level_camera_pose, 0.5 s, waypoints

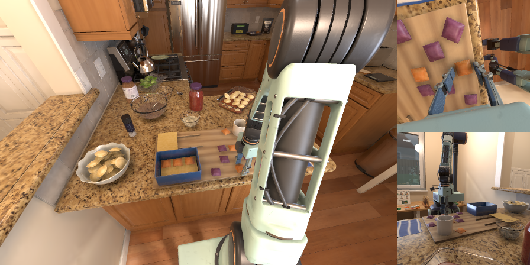R 201 602 410, 0 100 0, 21 0 -98, 56. Base. Camera 1553, 0 68 73, 100 0 0
R550650352500600500521500402056 B500500500

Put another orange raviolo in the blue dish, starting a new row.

R550651352500600500521500402040
